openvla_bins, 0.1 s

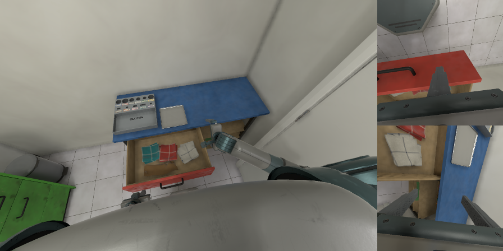R 126 35 820, -12 -15 98, -14 -98 -17, 128. L -263 394 782, -9 13 99, -98 18 -11, 0. Base. Head -12 58. Camera 1608, 0 -53 -85

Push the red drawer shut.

128 128 128 128 128 128 255 128 128 128 128 128 128 0 128 128 128 128 128
